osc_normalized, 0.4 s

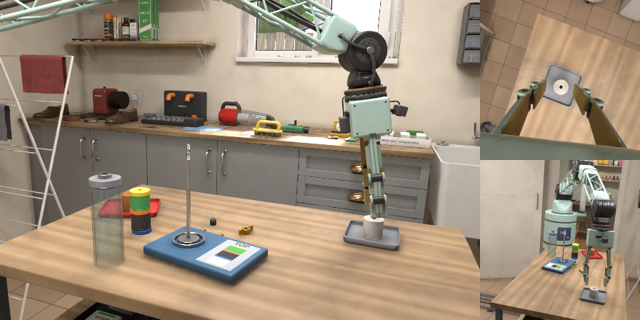R 1143 -159 940, 17 -5 -98, -31 -95 0, 76. Base. Camera 689 -975 1220, 16 96 -21, 99 -16 3

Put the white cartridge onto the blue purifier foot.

[-0.023, -0.015, -0.131, 0.000, 0.000, 0.000, 0.14, 0.000, 0.000, 0.000]
